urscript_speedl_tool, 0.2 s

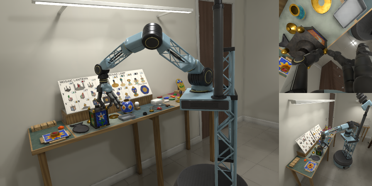R -283 348 1345, -2 100 1, 97 2 -25, 12, tips 0 -20 176, 30 108 171, 0 16 178, -30 104 172. Base. Camera 502, -2 20 98, 100 9 0

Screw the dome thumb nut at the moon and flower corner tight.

speedl(in_tool([0.002, 0.001, -0.018, -0.04, -0.03, -1.68]), a=5)
rq_move(233)
set_thumb([0.000, -0.016, 0.003])
set_index([0.000, -0.006, 0.005])
set_middle([0.000, 0.017, 0.002])
set_ring([0.000, 0.005, 0.001])
set_base([0.000, 0.000, 0.00])
